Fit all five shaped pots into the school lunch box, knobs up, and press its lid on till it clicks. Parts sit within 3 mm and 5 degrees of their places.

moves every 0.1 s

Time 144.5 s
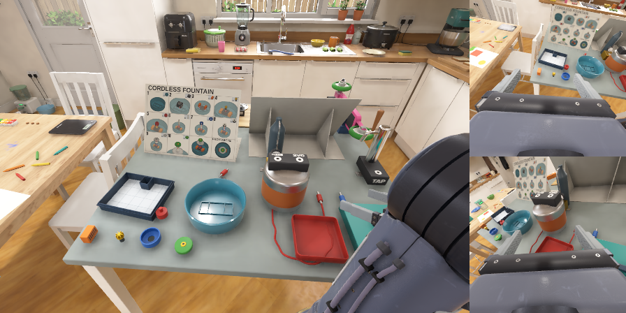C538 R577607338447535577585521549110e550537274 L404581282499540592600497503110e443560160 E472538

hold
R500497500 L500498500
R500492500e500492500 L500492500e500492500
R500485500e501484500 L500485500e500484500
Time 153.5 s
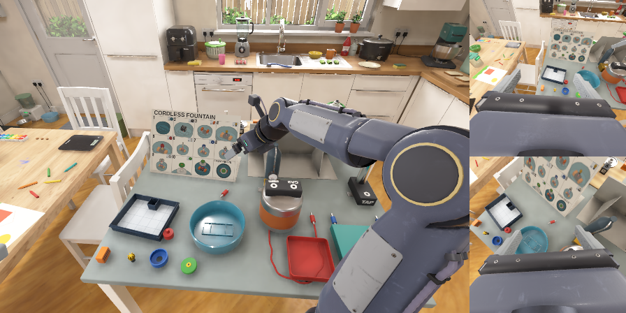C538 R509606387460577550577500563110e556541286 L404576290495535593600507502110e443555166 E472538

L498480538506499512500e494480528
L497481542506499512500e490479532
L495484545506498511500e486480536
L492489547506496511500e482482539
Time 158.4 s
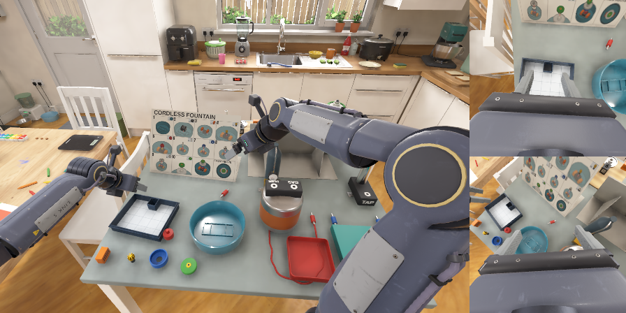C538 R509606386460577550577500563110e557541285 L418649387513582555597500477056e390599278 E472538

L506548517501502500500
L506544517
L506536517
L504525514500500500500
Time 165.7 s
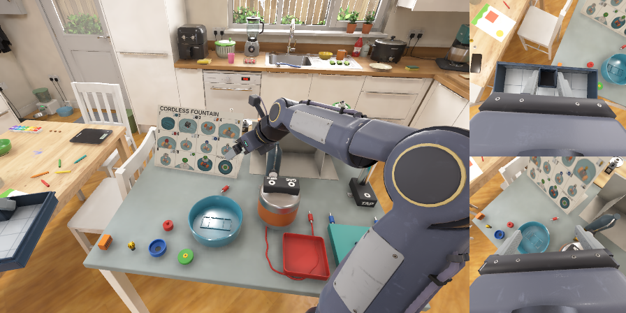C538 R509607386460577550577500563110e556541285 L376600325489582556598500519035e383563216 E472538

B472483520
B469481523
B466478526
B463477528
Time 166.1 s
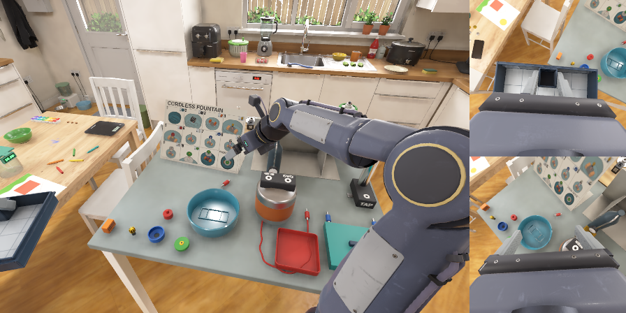C538 R509606386460577550577499563110e556541286 L376599325489582556598500519035e382563217 E472538

B461476529
B458474531
B456471534
B454471535
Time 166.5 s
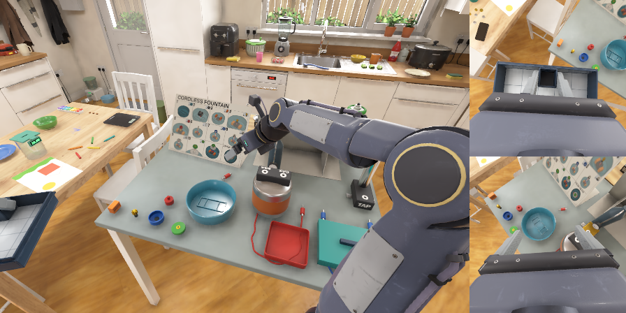C538 R509606386460577550577499563110e555541286 L376599325489582556598500519035e382563218 E472538

B451469537
B449467538
B446465540
B444464542
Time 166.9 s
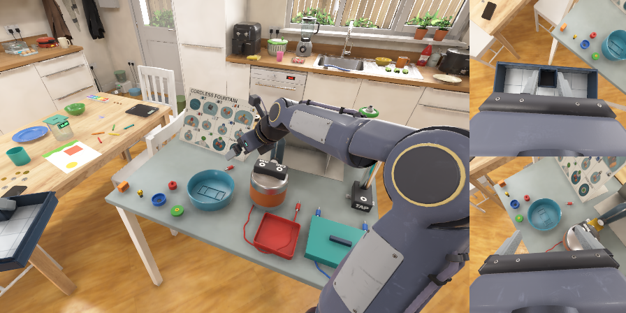C538 R509607386460577550577499563110e555541286 L376600325489582556598500519035e381563219 E472538

B444464543
B444464543
B442462544
B440461545
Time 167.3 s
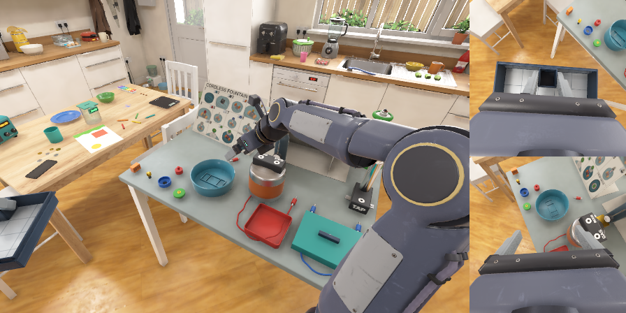C538 R509607386460577550577499563110e555541286 L376600325489582556598500519035e381563219 E472538

B439461546
B438460547
B438459547
B437458548
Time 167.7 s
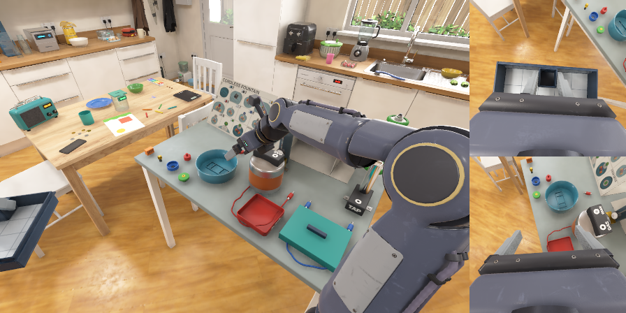C538 R509606386460577550577499563110e555541287 L376600326489582556598500519035e381563219 E472538

B438460547
B436459548
B438460547
B438459547
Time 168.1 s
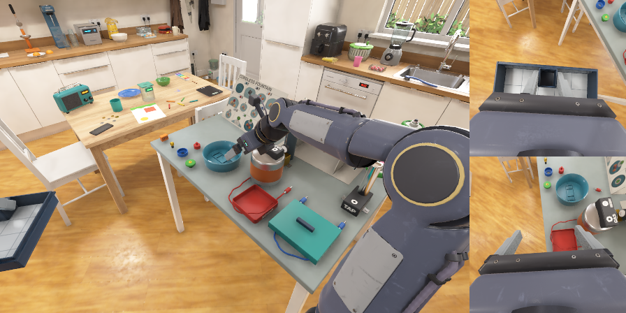C538 R509606386460577550577499563110e555541287 L376600326489582556598500519035e381563220 E472538

B438459547
B440461545
B440461546
B442463544
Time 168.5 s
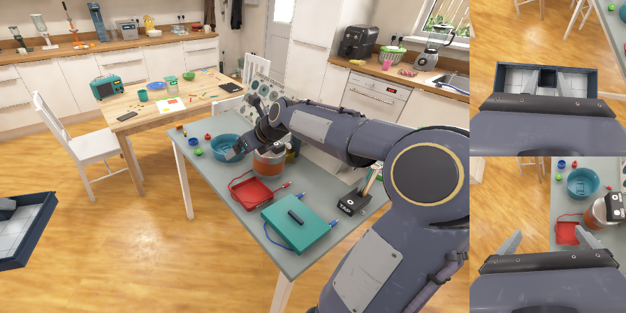C538 R509606387460577550577499563110e555541287 L376599326489582556598500519035e381563220 E472538

B442462544
B444463542
B444464542
B448467540
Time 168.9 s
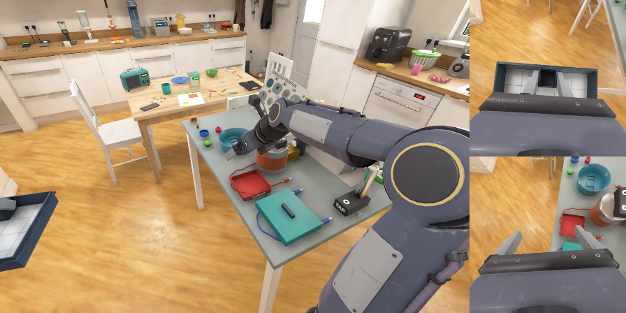C538 R509606386460577550577500563110e554541287 L376599326489582556598500519035e381563219 E472538

B449467539
B452469536
B453471535
B455472534
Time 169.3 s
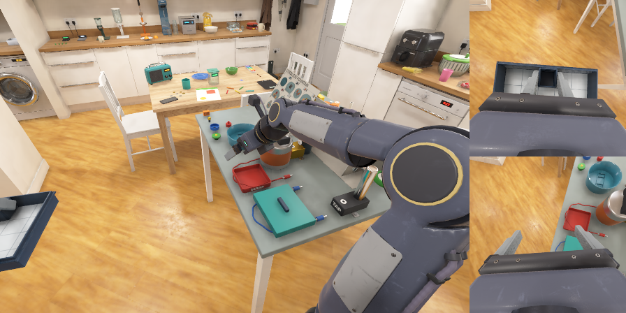C538 R509607387460577550577500563110e555541286 L376599326489582556598500519035e381564218 E472538

B458473532
B461475529
R501500500 B463477527
B465478526
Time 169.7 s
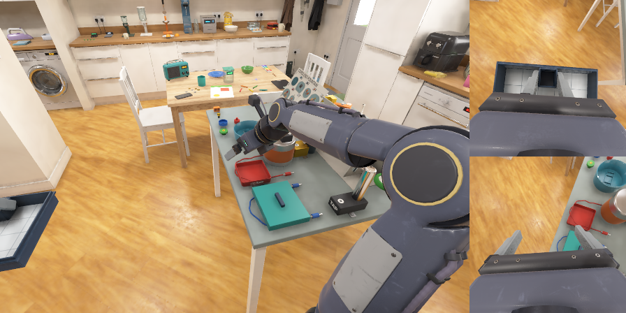C538 R509607387460577550577500563110e555541286 L376600326489582556598500519035e382563218 E472538

B469481524
B472483521
B474484519
B478486516
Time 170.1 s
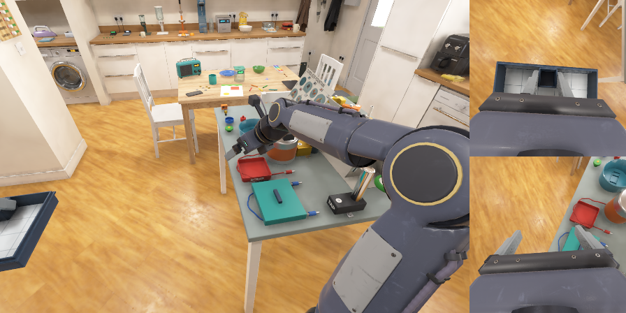C538 R509607387460577550577500563110e556541286 L376599326489582556598500519035e383564217 E472538

B482489514
B485491512
B488493509
B491494506
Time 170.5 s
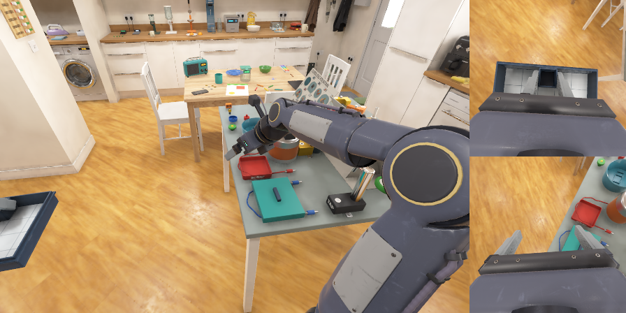C538 R509607387460577550577500563110e556541286 L376599326489582556598500519035e384563216 E472538

B494496504
hold
hold
hold
